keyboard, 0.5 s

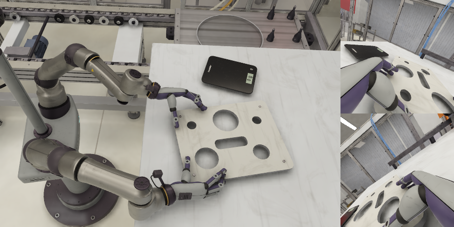R 142 885 413, 44 29 85, 90 -9 -43, 106, tips 18 -12 136, 28 115 137, 5 117 138, -18 124 131. L 100 881 618, 53 53 -66, -80 7 -59, 106, tips 17 12 136, 28 -115 137, 5 -116 138, -18 -123 131. Camera 926, 2 81 58, 100 -3 0

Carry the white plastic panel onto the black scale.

R> a3 w16 thumb -1 0 0 ring 1 -7 2 L> d2 f1 s13 ring 0 2 0
